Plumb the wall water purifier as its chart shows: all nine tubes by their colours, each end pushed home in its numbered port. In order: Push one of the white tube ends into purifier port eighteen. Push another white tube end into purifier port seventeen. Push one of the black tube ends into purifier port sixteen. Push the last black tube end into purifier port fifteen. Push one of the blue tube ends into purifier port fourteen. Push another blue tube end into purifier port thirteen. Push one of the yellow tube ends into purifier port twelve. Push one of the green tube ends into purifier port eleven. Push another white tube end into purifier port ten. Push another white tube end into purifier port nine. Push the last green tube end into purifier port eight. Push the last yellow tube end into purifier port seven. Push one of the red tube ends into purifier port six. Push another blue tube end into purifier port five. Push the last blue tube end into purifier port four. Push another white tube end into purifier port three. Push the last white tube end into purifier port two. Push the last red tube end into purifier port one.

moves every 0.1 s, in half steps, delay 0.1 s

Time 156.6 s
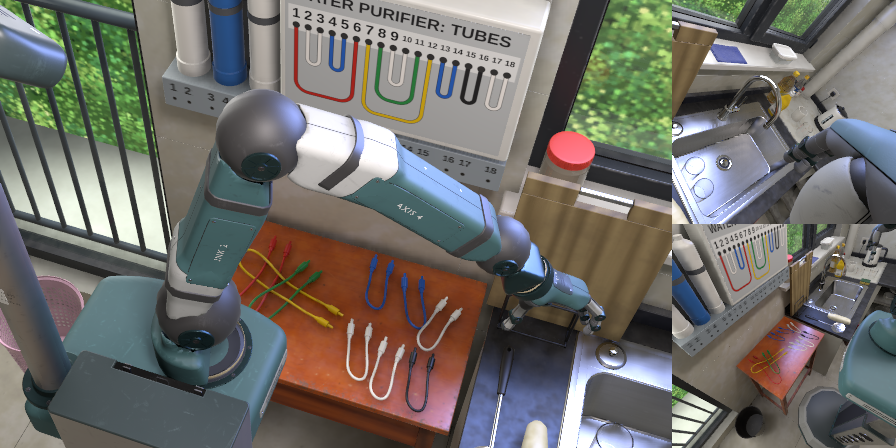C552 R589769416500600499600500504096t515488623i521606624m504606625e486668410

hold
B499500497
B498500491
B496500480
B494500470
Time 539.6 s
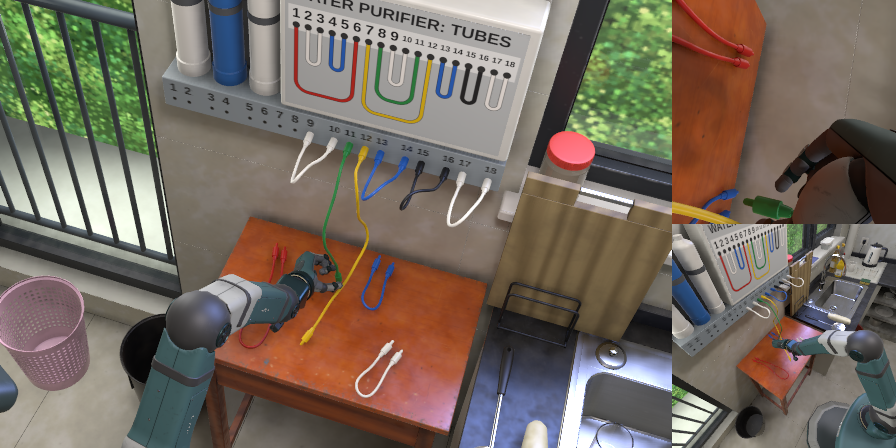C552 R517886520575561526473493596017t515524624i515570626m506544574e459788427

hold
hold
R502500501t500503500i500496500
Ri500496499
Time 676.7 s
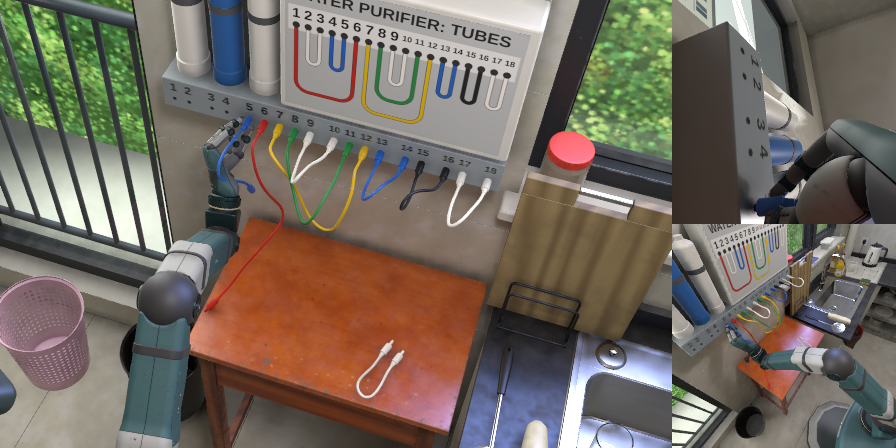C552 R469808555559460570439421507000t509537624i516558626m507545563e445797443

R511508518
R511508518
R511508516497502500500
hold
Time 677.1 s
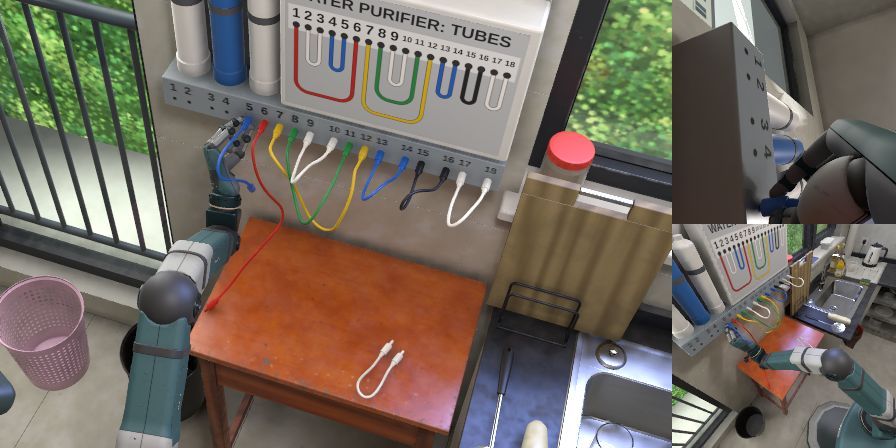C552 R469808556559460570439421506000t506538623i517558626m507545563e445798444

hold
hold
hold
hold
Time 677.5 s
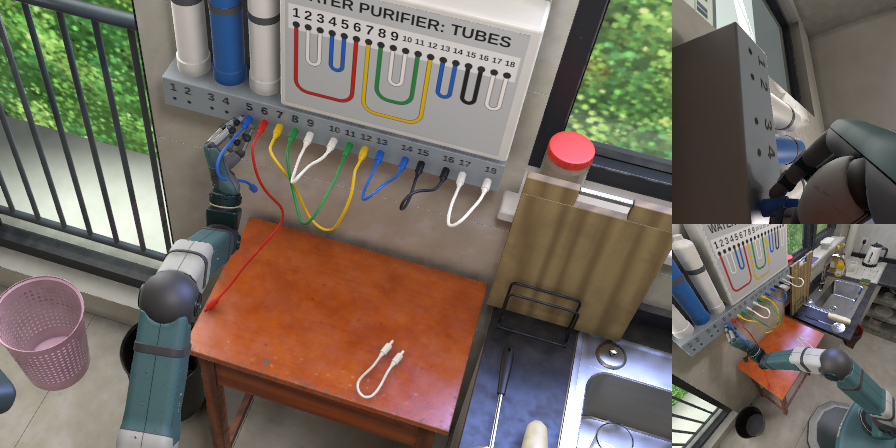C552 R469808557559460570439421507000t506538623i517558626m507545563e445799445

hold
R508504499498498503500
R506504492499496504500t510527489i504472487
R506504492499496504500t503509497i501490497
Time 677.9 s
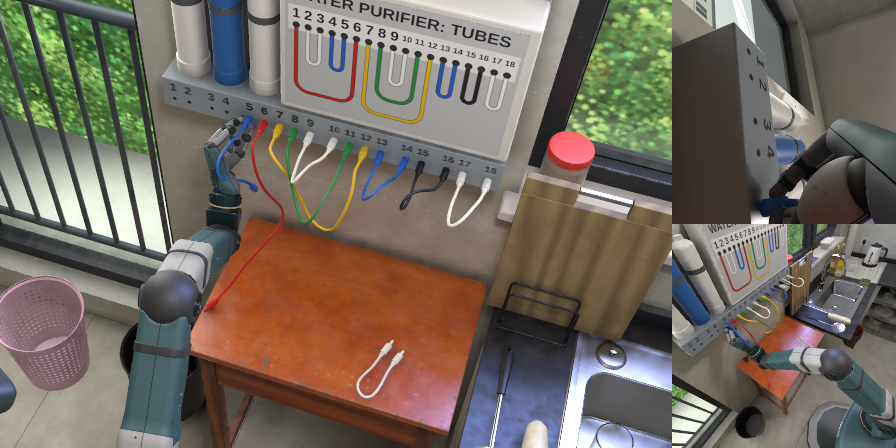C552 R469808556559461570440421506000t507538623i517558626m507545563e445798444

Rt499499500i500501500
Rt499497500i500503500
Rt499495499i500504499
R504500498t504490500i499507498m500499505
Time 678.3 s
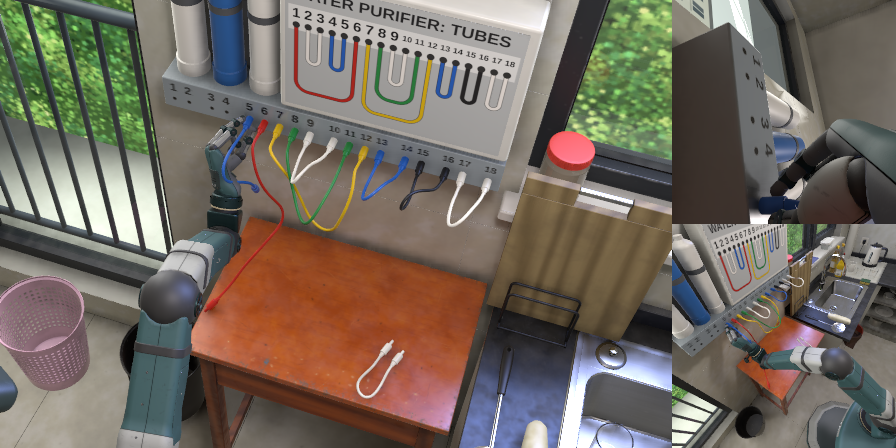C552 R470809556559461571441420506003t506536623i517563626m507545563e445798444

Rt506492501i498506499m500498507
Rt507495501m500498508
R498500499t505498501i499500500m500500507
R493504490500498503500m499501505
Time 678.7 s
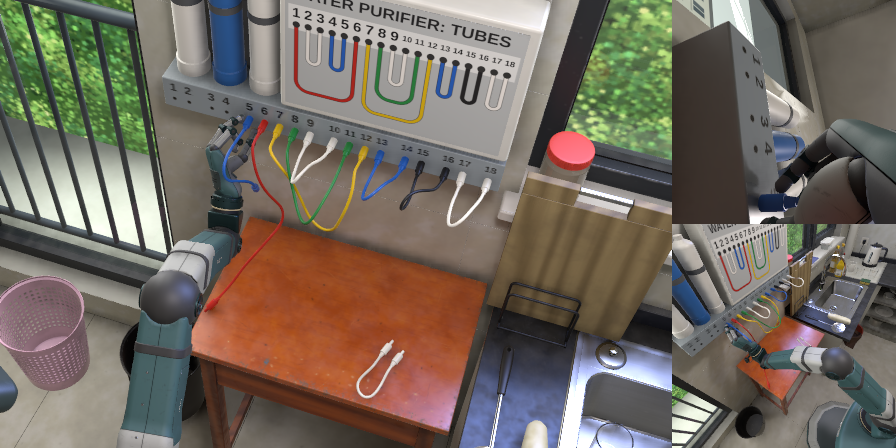C552 R470809555559462571441420506013t513527624i515569625m507543572e445798444

R486510479500494503500t502498500i500499500m499501504
R475520466496496502500
R470528457488500499500m500500501
R476532452472504497500m500500499
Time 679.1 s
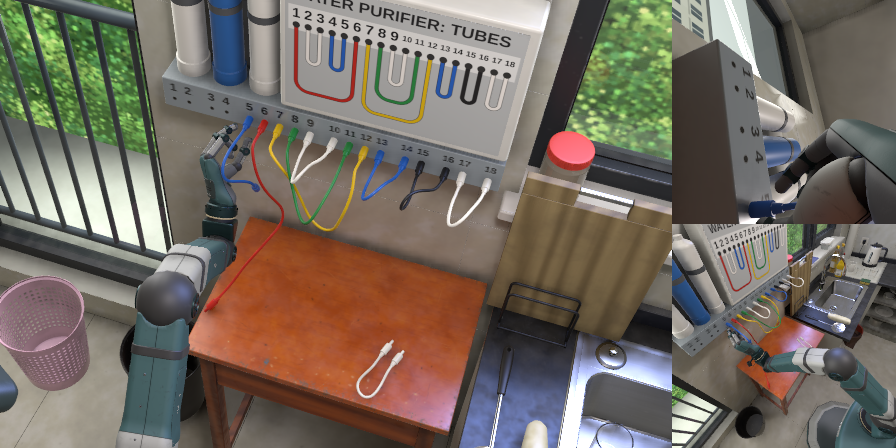C552 R466812551557464573441419506015t515526624i515568625m506543575e444796442

R487534455457508497500
R494536458444508498500
R497540460438508496500t500499500i500501500
R500540460435508496500
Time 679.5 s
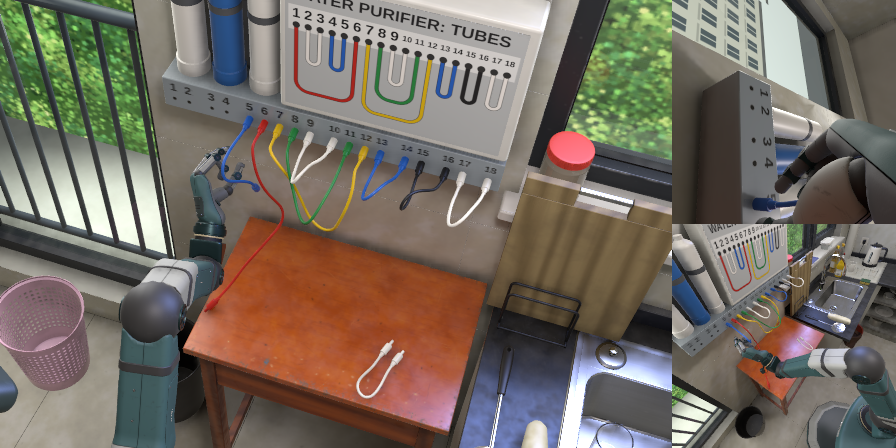C552 R463822541561491579441429538016t515525624i515568625m506543574e440782425

R502540461435506496500
R501536466441504495500
R500532470446502495500
R501528476455502496500
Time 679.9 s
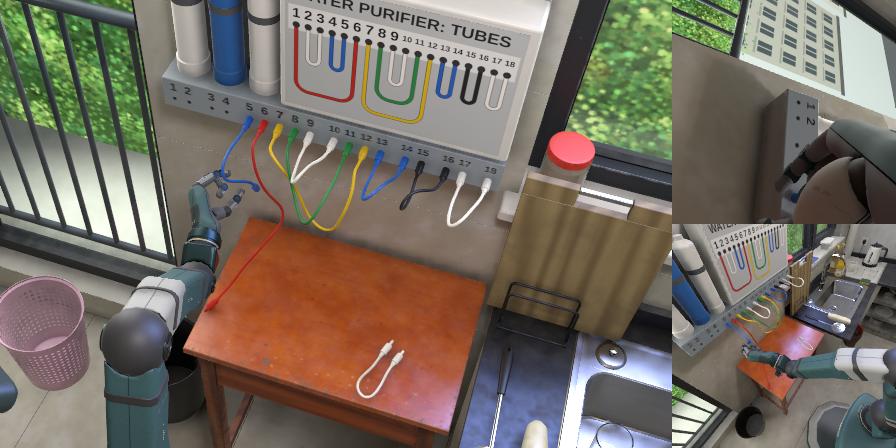C552 R463830535564518575441450563017t515524624i515569625m506543574e438776411

R501522478463500499500
R501516486473500499500
R500510490481500498500
R501506496490500500500
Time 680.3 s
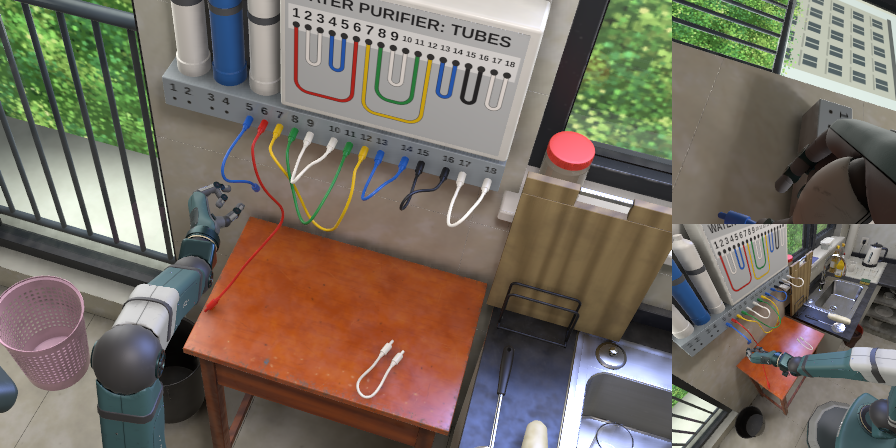C552 R463835530565534568440467573017t515524624i515569625m506543574e437773402

hold
hold
hold
R507502510500502503500
R514504521502502504500
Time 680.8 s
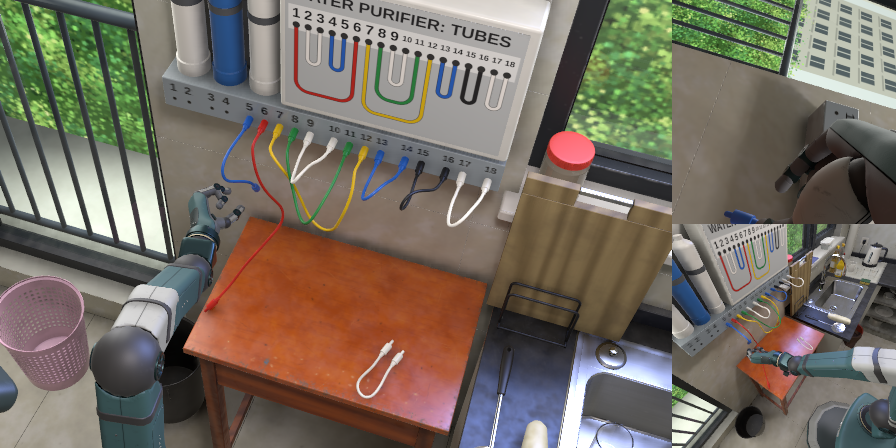C552 R463835530565536567440468574017t515524624i515569625m506543574e437773401

R525510534504504508500
R531510541507506510500
R533512540506506509500
R527512533504504505500
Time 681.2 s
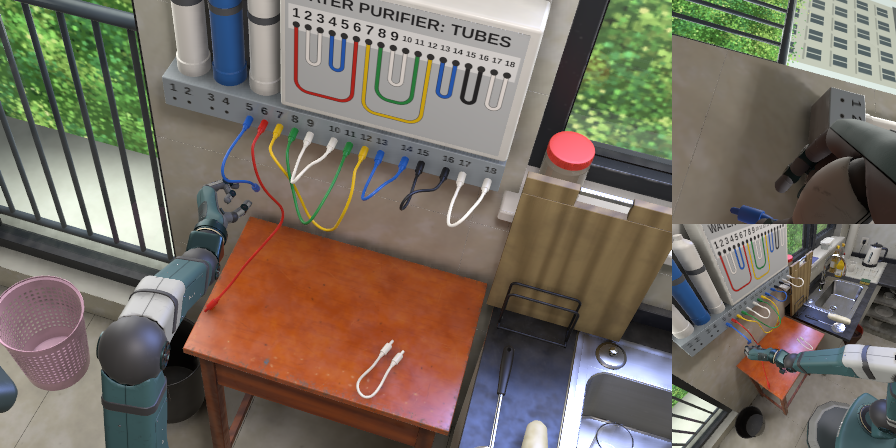C552 R468837536565538566444463575017t515524624i515569625m506543574e439775408

R522510524502504501500
R517508518
R511506508
hold
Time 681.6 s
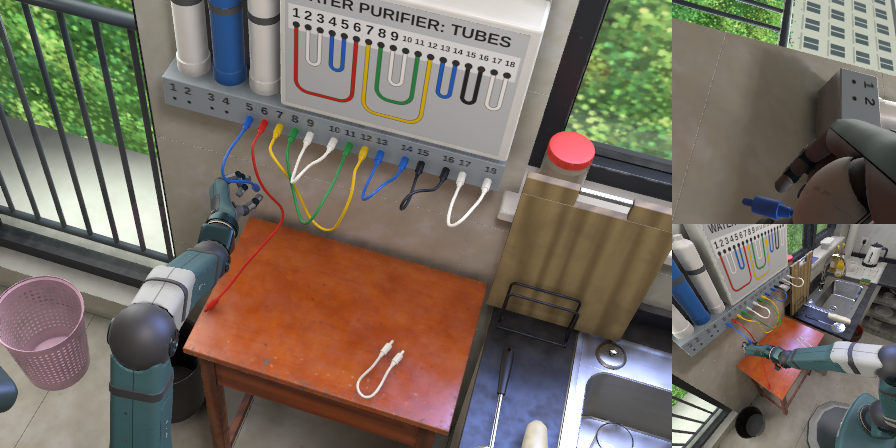C552 R473839542566538565447461576017t515524624i515569625m506543574e441777415

R500500500
hold
Rt500504500i500496500
hold
Rt500504500i500496500
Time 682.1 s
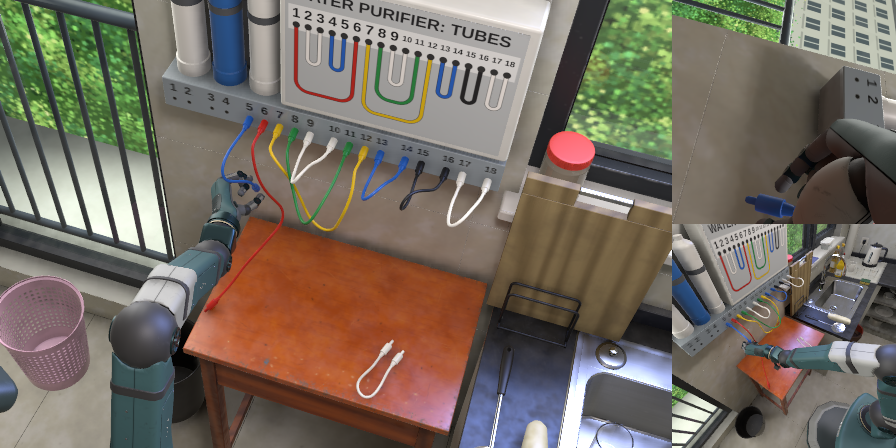C552 R473839542566538565447461576014t515526624i516567625m506543574e441777415

Rt500503500i500495500
Rt500503500
Rt500503500i500495500
Rt500503500i500495500
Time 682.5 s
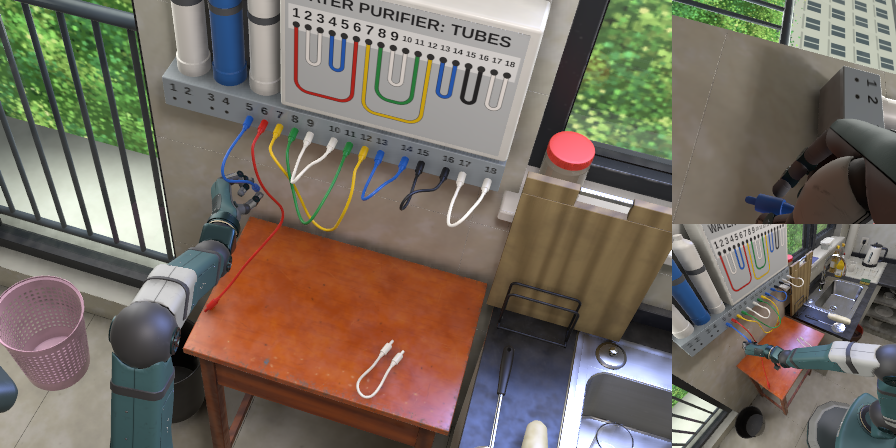C552 R473839542566538565447461576008t515530624i516563625m506543574e441777415

Rt500503500i500495500
Rt500503500i501495500
Ri501496499
Rt501509497i502490496m500500498
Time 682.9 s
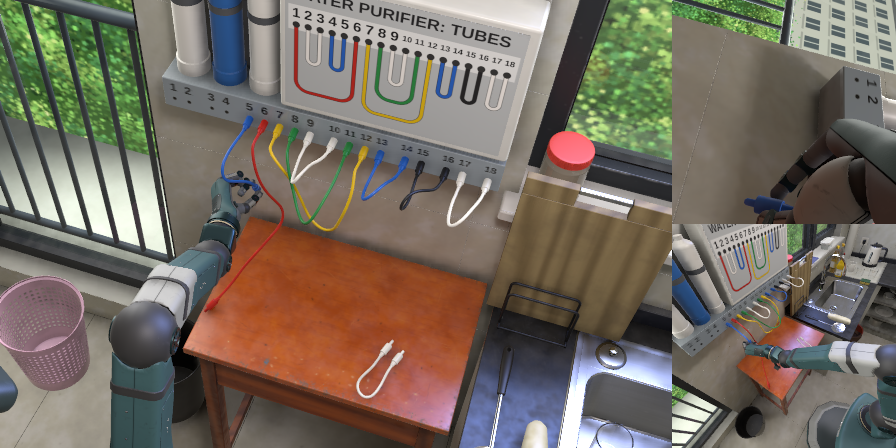C552 R473839542566538565447461576004t515532624i516559626m506543574e441777415

Rt501516494i502484493m500500497
Rt501518493i502484493
Rt502518494i503484494m500500497
Rm500500497
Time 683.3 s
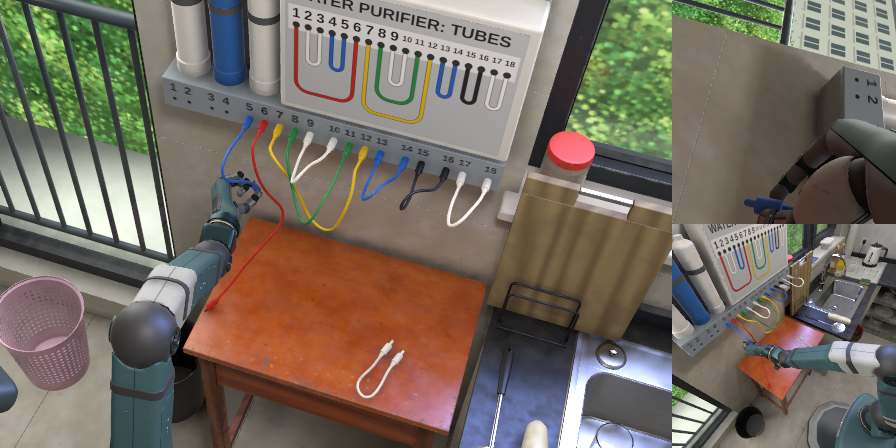C552 R473839542566538565447461576002t515533624i516556625m506543572e441777415

Rm500500497
Ri502483493m500500497
hold
Rm500500497
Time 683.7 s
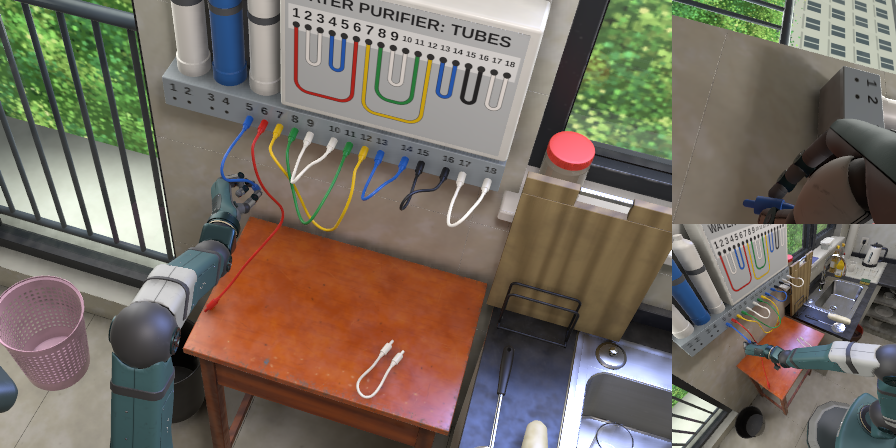C552 R473839542566538565447461576002t515534624i517557625m506544568e441777415

hold
Rt502513496i502487495
Rt501504499i501496499m500500501
Rt500499500i500501500
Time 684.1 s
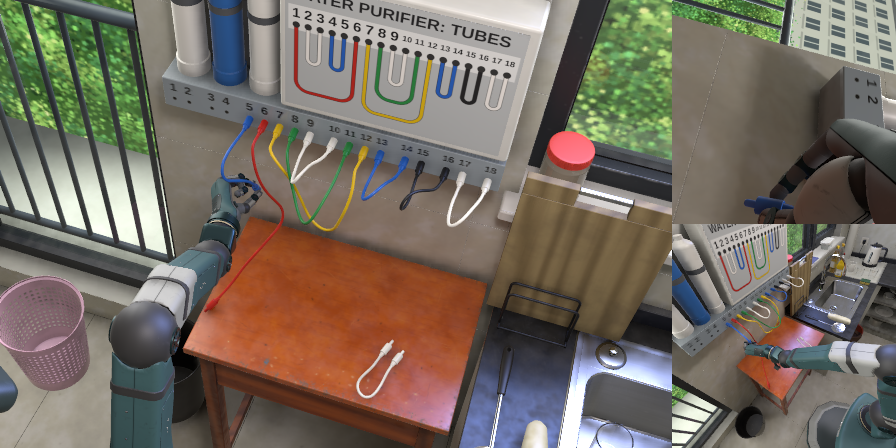C552 R473839542566538565447461576002t515533624i516557625m506544565e441777415

Rt500497500i500503500
Rt500495500i499505500
Rt500494500i499508500m500499503
Rt500497500i499506500m500498504
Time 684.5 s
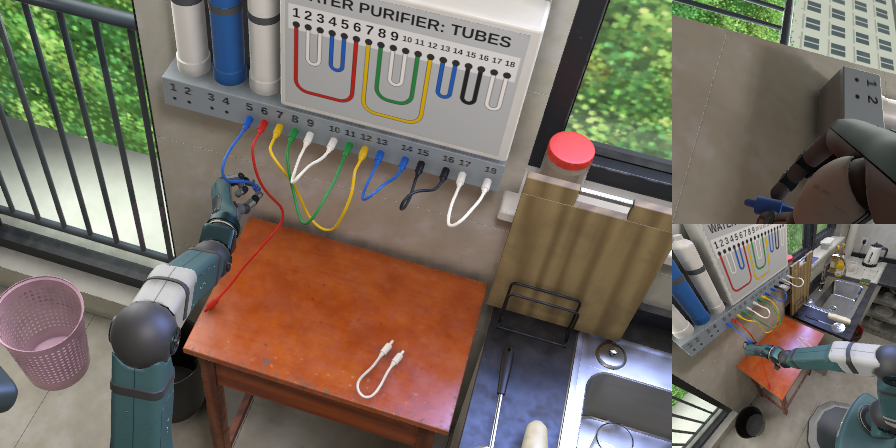C552 R473839542566538565447461576007t515530624i516560625m506544567e441777415

Rt500500501
Rt500501500m500500502
R504498501t500501500m500500502
R506498502t500506500i500495500m500502504
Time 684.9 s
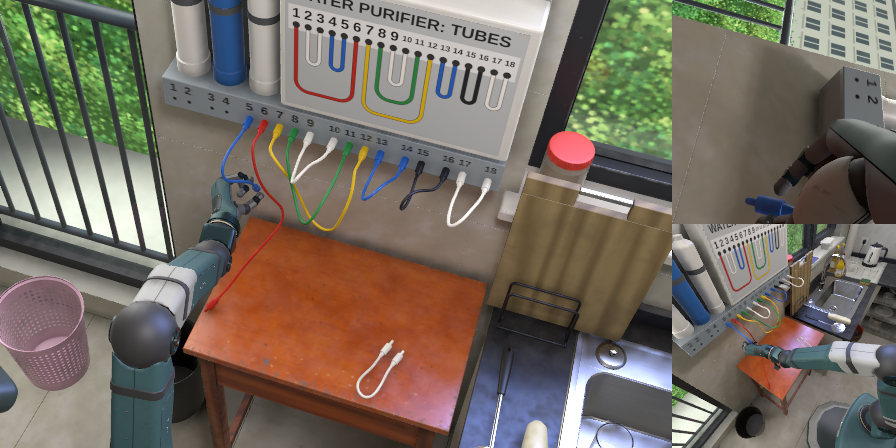C552 R473839542566538565447461576011t515528624i515566625m506542571e441777415

Rt500505500
R502500501500500500500t500505500i500494500m500501502
Rt500505500i501494500
Ri501494500
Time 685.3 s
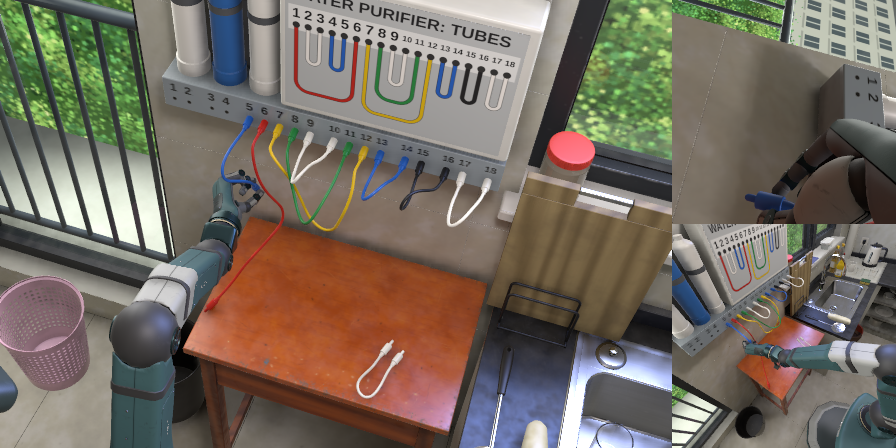C552 R474839542566538565448461576005t515533624i515561626m506544574e441777415

Rt500503499i501496499
Rt501510496i502490496m500500497
Rt502517494i503484493
Rt502518493i503483493m500500497
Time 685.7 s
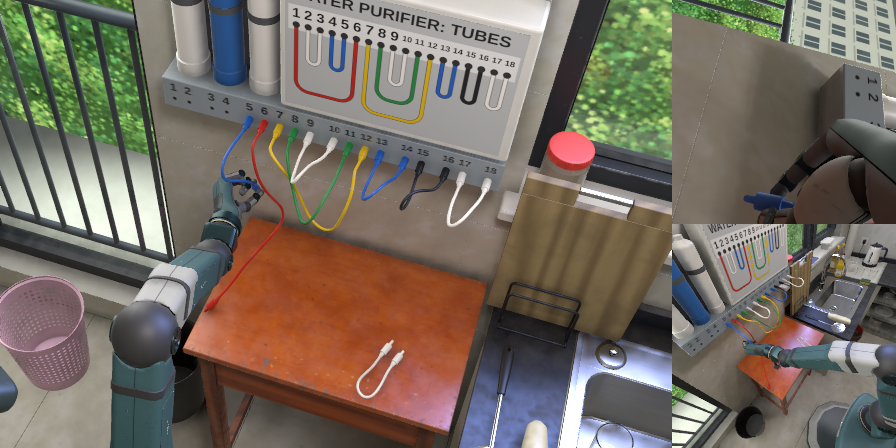C552 R474839542566538565448461576002t515534624i516558625m506544573e441777415

Rt502518494m500500497
Ri502483493m500500497
Rm500500497
Rm500500497
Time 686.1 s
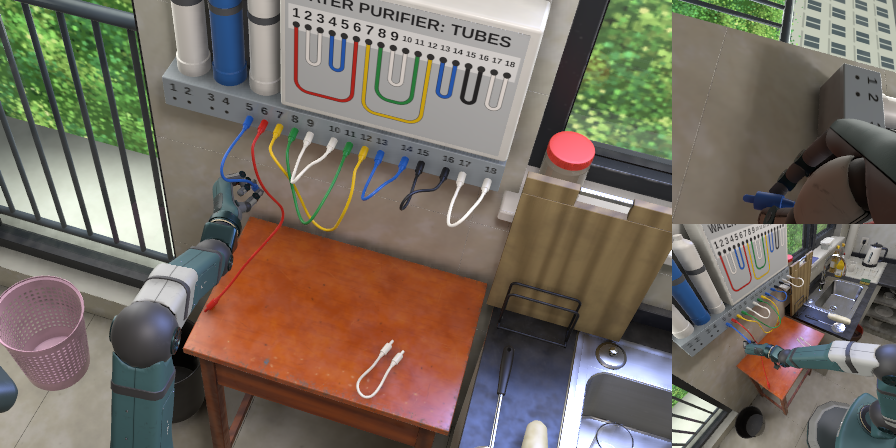C552 R474839542566538565448461576001t515534624i517558625m506544569e441777415

hold
Rm500500497
R498498499t503521492i503480492m500500497
R496496499504500498500t503524490i504477490m500500497
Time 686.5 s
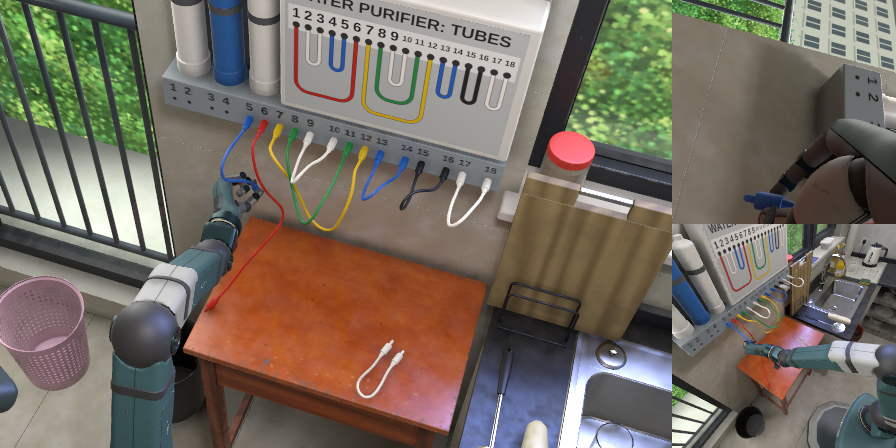C552 R474839542566538565448461576001t515534624i516558625m506544565e441777415

R492492497508498496500t503525490i504476489m500501498
R487488498513498492500
R482482497517496490500m500501499
R478476496523496490500
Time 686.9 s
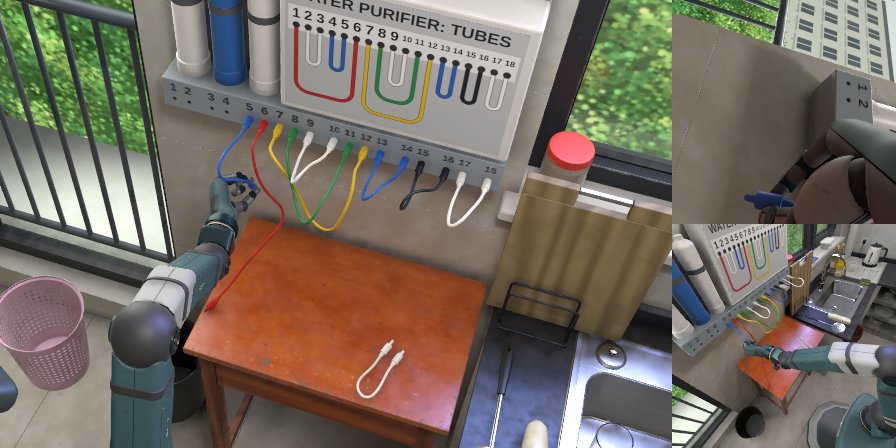C552 R472837542566531568445458572001t515535624i516558625m506545563e441777415

R474472495528496489500
R469468494532496487500
R466468495534496485500
R468468499535496484500
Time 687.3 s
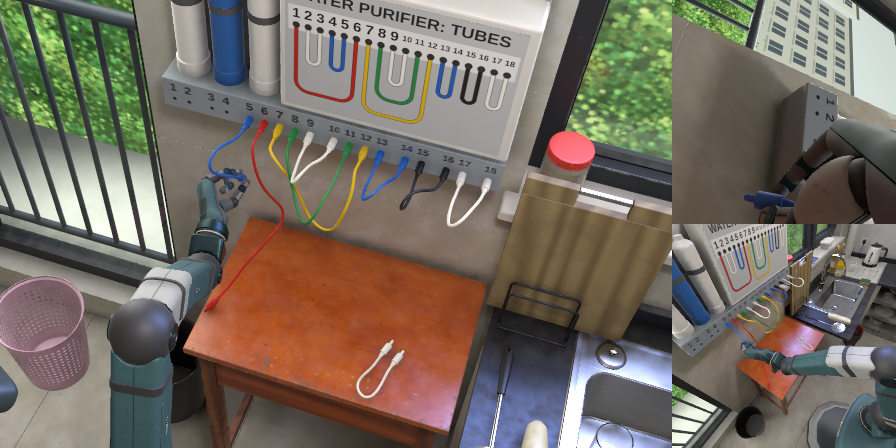C552 R465829541566508575438449560002t515535624i516558625m506545563e439778418

R470468503536498485500
R474470508537498488500
R477468510537500488500
R479470514537500488500
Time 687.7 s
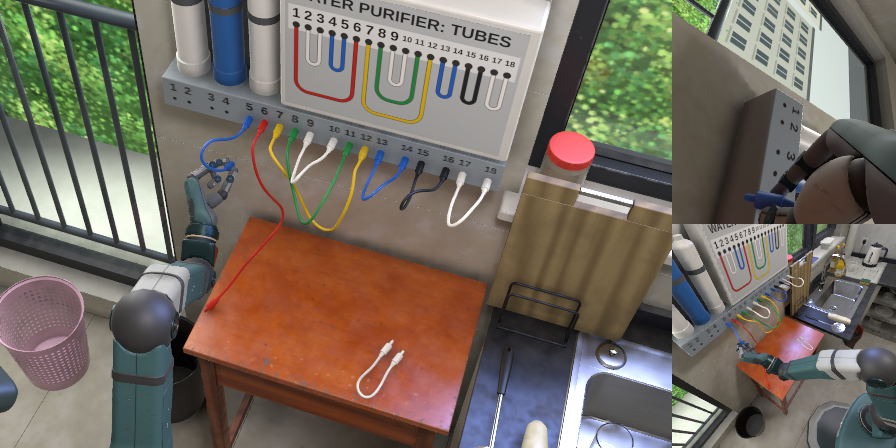C552 R460822542565486575433443547002t515535624i516558625m506545563e439781423

R481470518537502488500
R483470522537502488500
R485472524536504489500
R487474523534504491500
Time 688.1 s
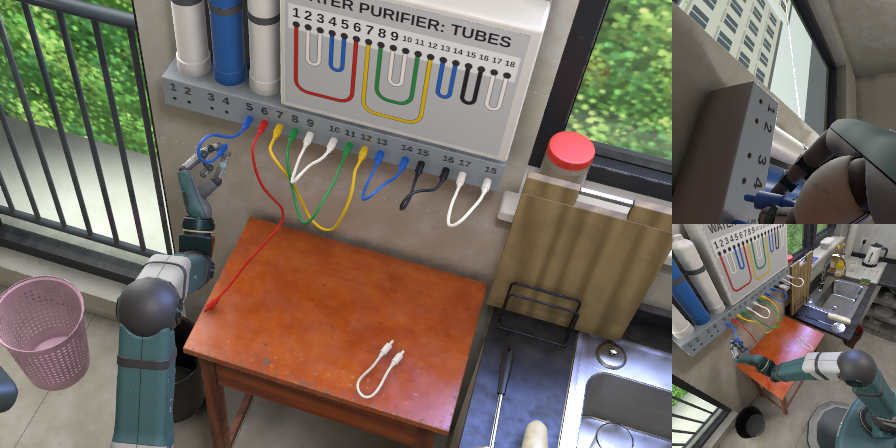C552 R457815546563462567428439533002t515535624i516558625m506545563e439787433

R489476522530504493500
R491476521525504494500
R495478524518502496500
R499480522510502497500
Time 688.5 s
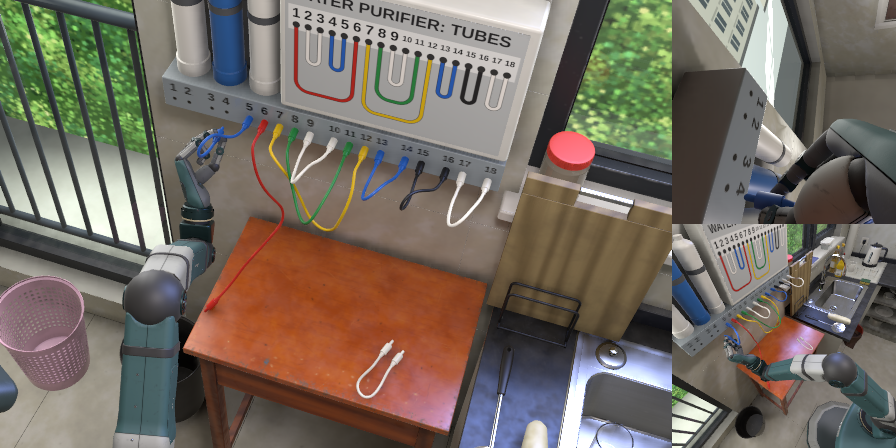C552 R456810550563446556426437523002t515535624i516558625m506545563e439795442

R503484520
R502490511
R501496506500500500500
hold
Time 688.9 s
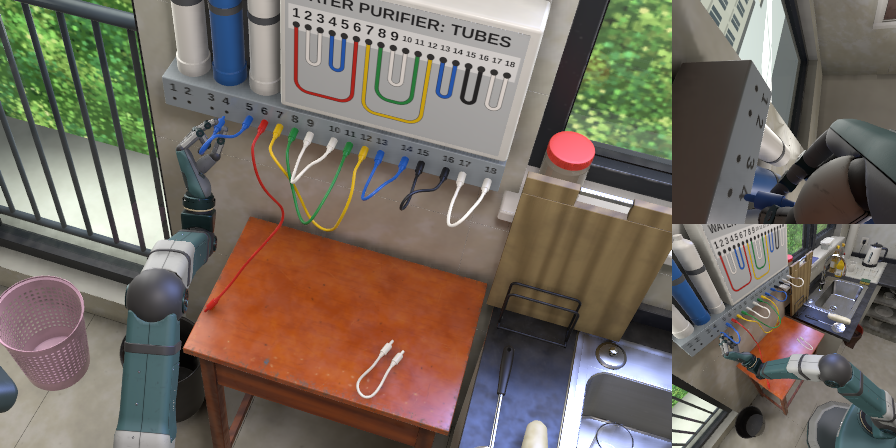C552 R456807553563444555425437521002t515535624i516558625m506545563e439798445

hold
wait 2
R502500504499498502500
R503500510498498503500
R505500514497500500500
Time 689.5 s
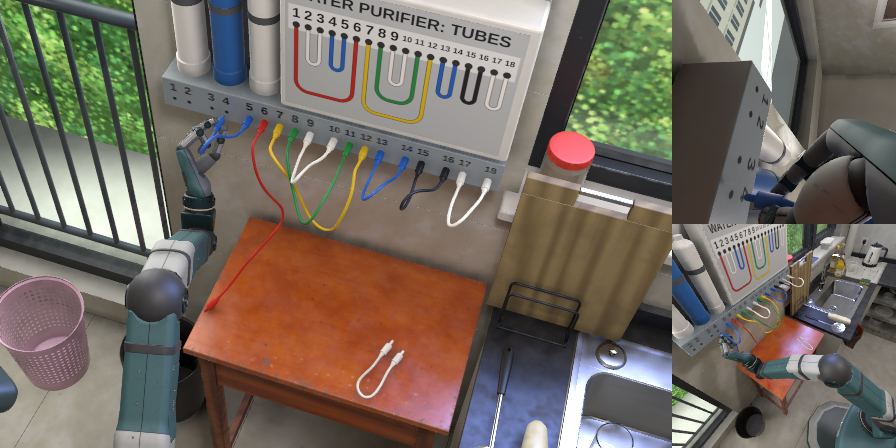C552 R456807554562445555426437521002t515535624i516558625m506545563e439798445

R504500511497504498500
R502500507
hold
hold
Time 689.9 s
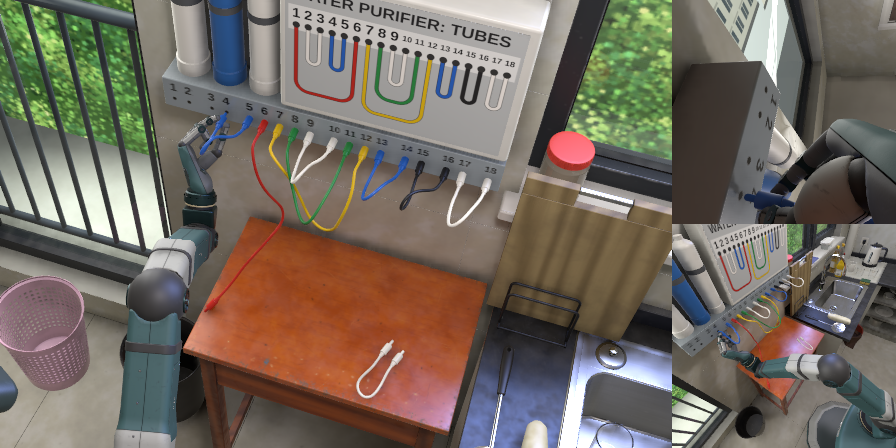C552 R457807556563445555425438523002t515535624i516558625m506545563e440799446

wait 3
R501500498499498502500t504525490
R501500498498496503500
R502498501499498502500
R502498504498504499500
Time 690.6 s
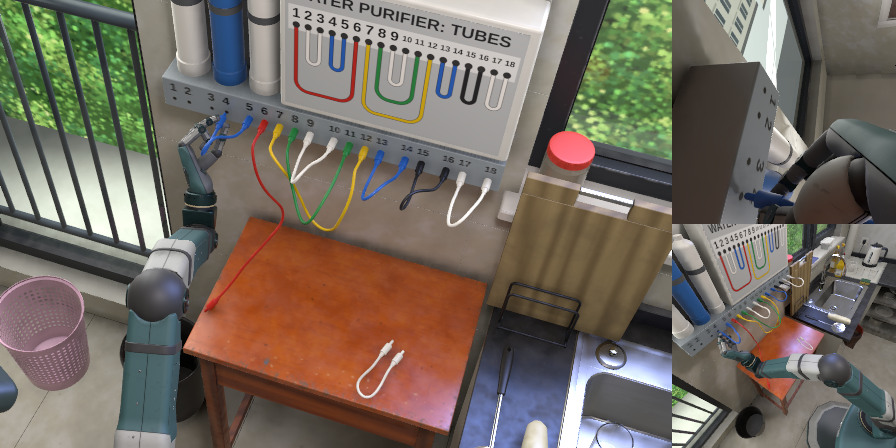C552 R457807556563447557426437522002t516535624i516558625m506545563e440798445

R502500507
R503500510
R504500511
R504502511
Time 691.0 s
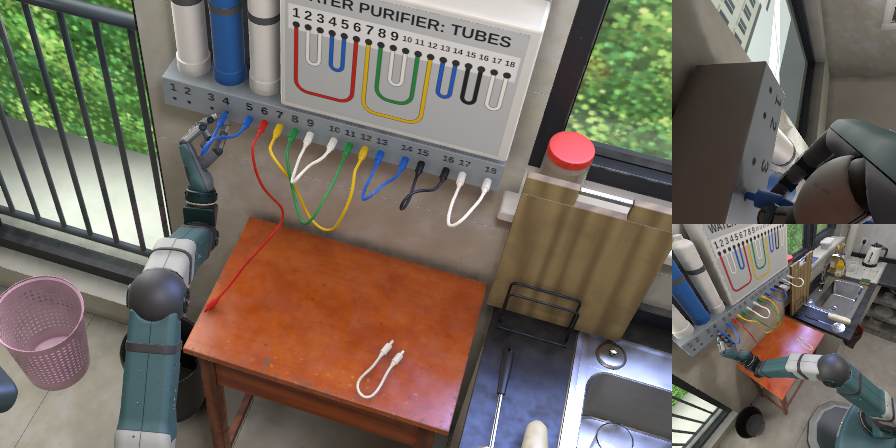C552 R457807557563446556426438524002t516535624i516558625m506545563e440799446

R502502507
hold
hold
R503500510499496504500t504529487i506472486
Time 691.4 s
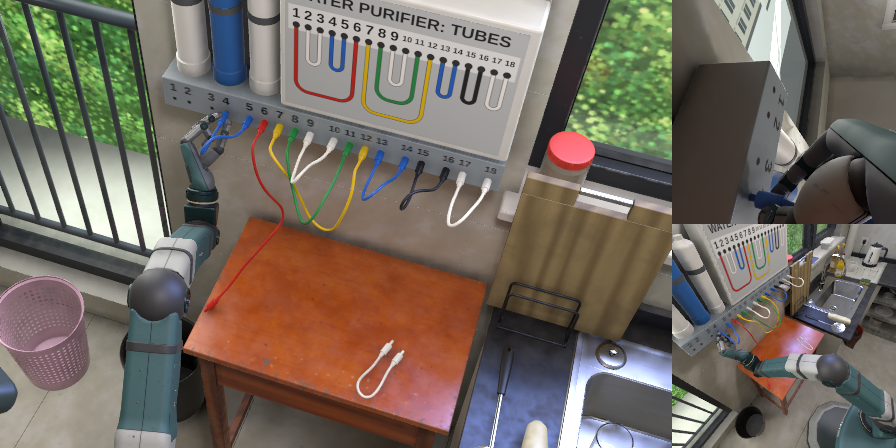C552 R458807558563446556426438524002t516535624i516558625m506545563e440800447

R503500512500492507500t504530486i506471485
R505502514
R505504516
R507506518
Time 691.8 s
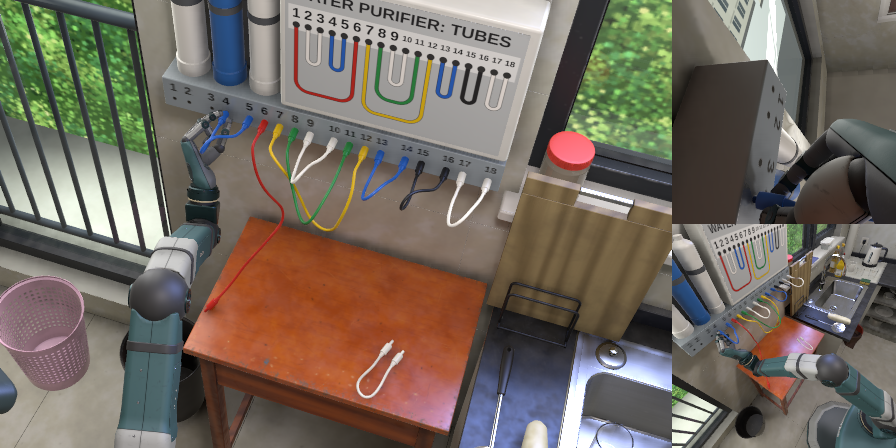C552 R458807559563448558427435521001t514536624i516558625m506545563e440800447

R510508517i506470485
R510508517
R509506514
R509506512
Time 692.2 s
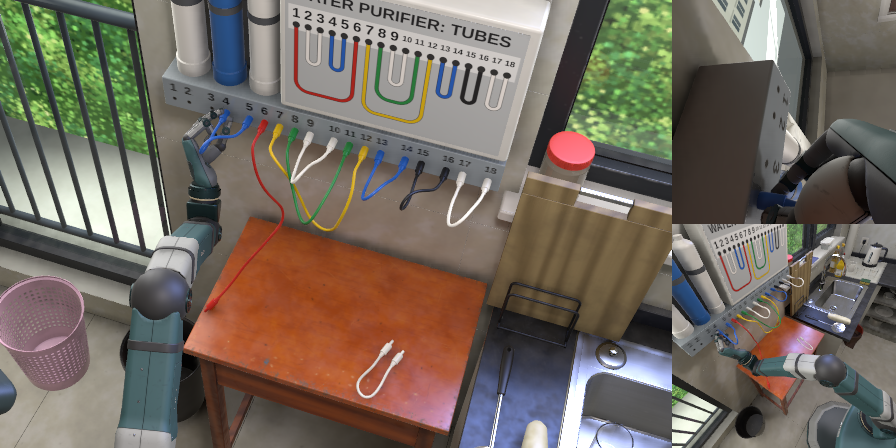C552 R458807560563448558427435521001t514536623i516558625m506545563e440802448

hold
hold
R504506501498496503500t507528487
R503506492498494506500t506522491i505477490
R503506492499494504500t501508498i501491498
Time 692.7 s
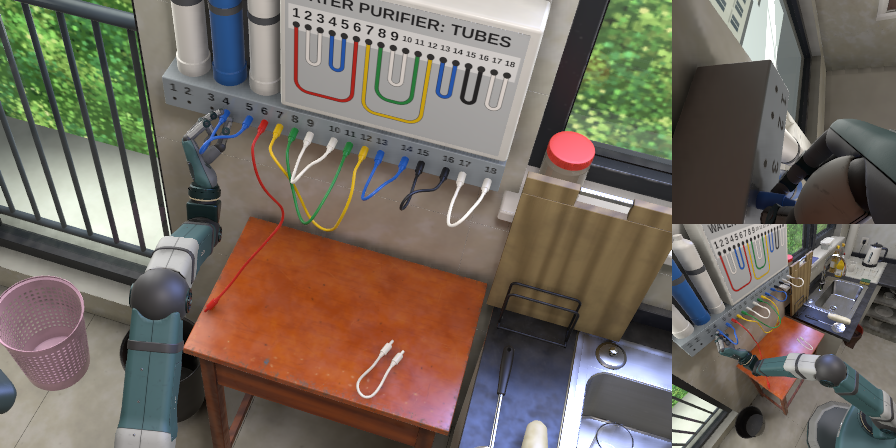C552 R458807560562449559427434520001t515536624i516559625m506545563e441801448

Rt498499500i500501500
Rt498497500i500503500
Rt499495500i500504499
Rt500492500i500505499m500498503
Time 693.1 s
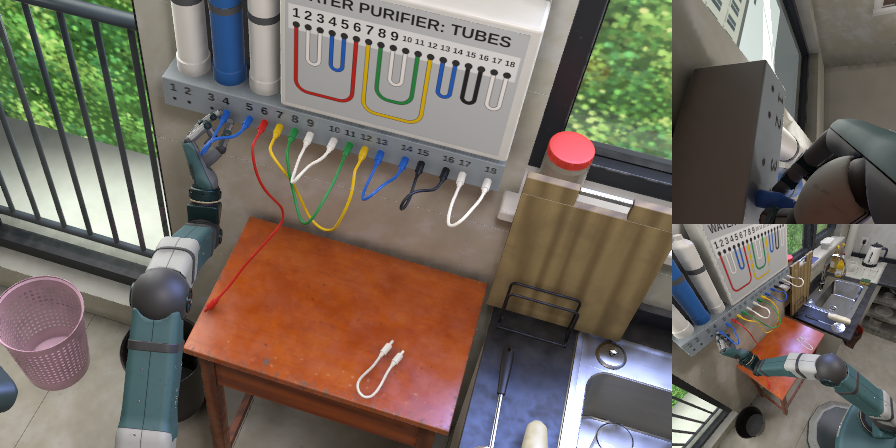C552 R459808559562449560428433519006t514533624i515564626m506545563e441801447

Ri500504499m500499503
Rt501496500m500499508
R498500499i500501500m500501505
R492506491500496503500m500500503
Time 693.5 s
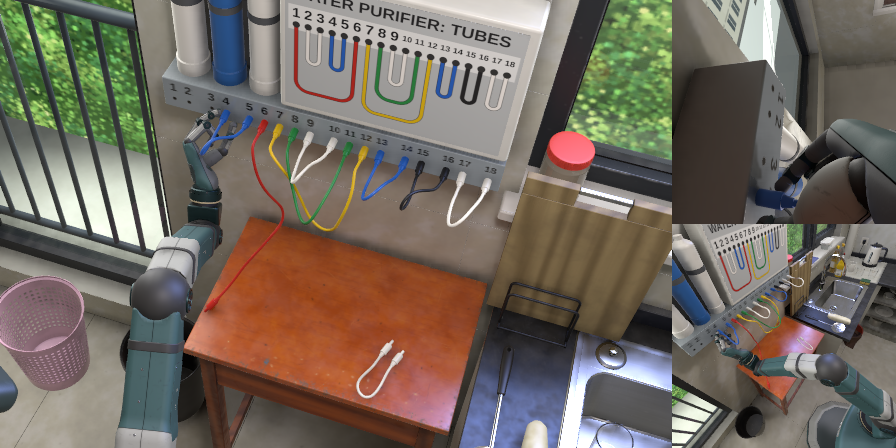C552 R459808559562450560428433519013t515527624i515568625m507543569e441801447

R482514481499492504500t500498500m500500502
R474526465498492503500m500500502
R471534453495490504500t500500501m500500504
R484540435486482515500t500500501m500500502
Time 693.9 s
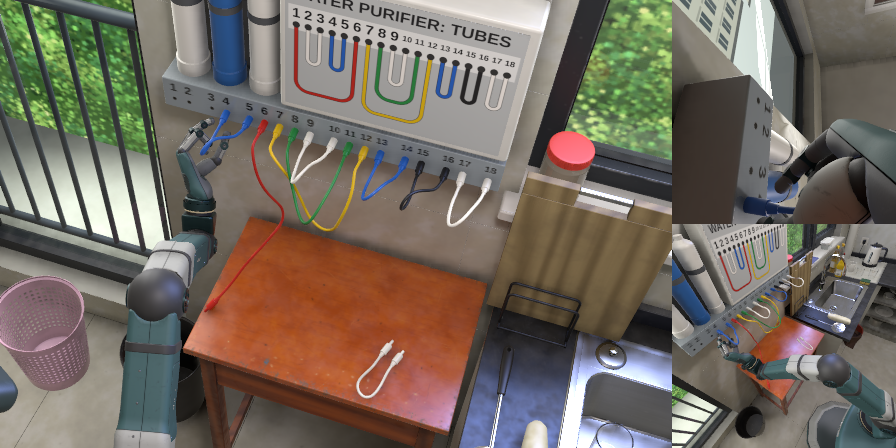C552 R454813553560453565429432516015t515526624i515568625m507544572e439798445

R500540420477474527500m500500502
R514540408471468538500i500499500
R521542406468468546500t501502500i499500500
R527544408469470551500t501506499i501496499m499500500
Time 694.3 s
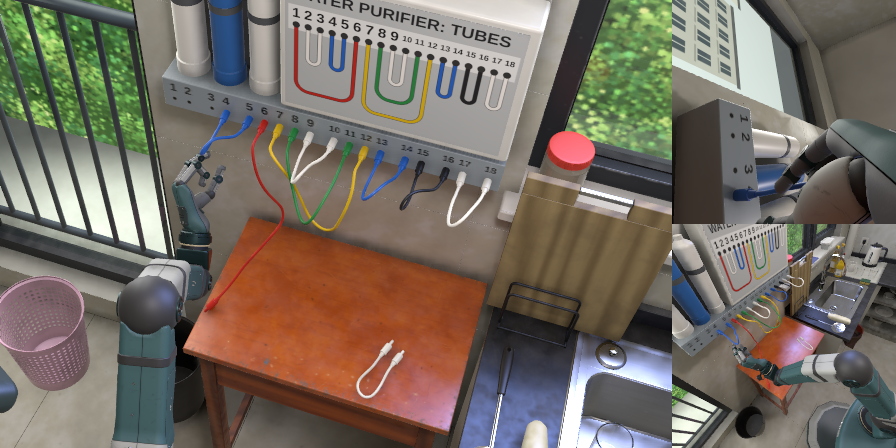C552 R454822539554475581441421515014t515526625i515568625m507543574e439789435

R536548407469476554500t500502500i500499500m500500501
R548554411471482558500t500499500i500499500
R561558413471490561500
R578564421474498561500t500499500
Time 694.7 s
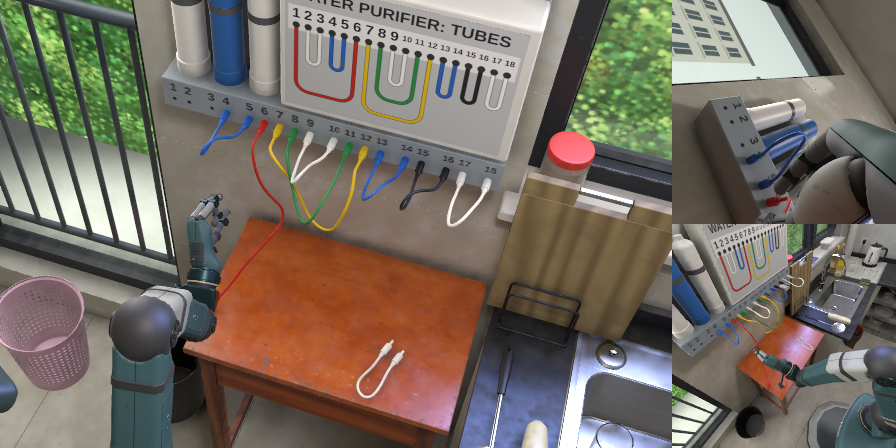C552 R460833521542512590472408526012t515528625i515566625m507543574e440779418

R592568429477506560500
R602572439482512560500
R607572445488516556500
R611574446489520554500
